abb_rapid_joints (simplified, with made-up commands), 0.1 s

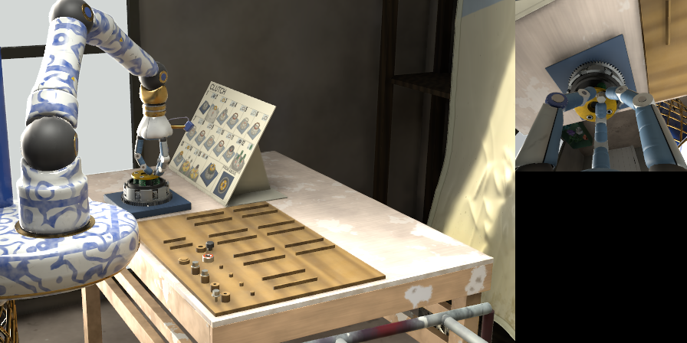R joints -82 44 -30 90 26 53 167, 304 456 106, 0 1 -100, -55 -83 -1, 19, tips 0 -17 146, 15 9 146, -16 9 147. Torso joints 532. Base. Camera 144 -1590 708, 20 94 -29, 98 -21 1
MoveAbsJ [-82.4,43.6,-30.3,90.1,26.1,53.0,166.9], v10, fine, tool0;
g_MoveTo 19.2;
Set_thumb [0.0,-17.3,146.5];
Set_index [15.1,8.9,146.3];
Set_middle [-15.8,8.7,146.5];
Set_torso [531.9];
Set_base [0.0,0.0,0.0];

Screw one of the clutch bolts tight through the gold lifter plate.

MoveAbsJ [-80.7,42.8,-27.7,90.3,23.8,52.5,157.4], v150, fine, tool0;
g_MoveTo 18.9;
Set_thumb [0.0,-17.1,146.4];
Set_index [15.9,8.7,146.3];
Set_middle [-16.0,9.0,146.8];
Set_base [-0.1,0.0,0.0];
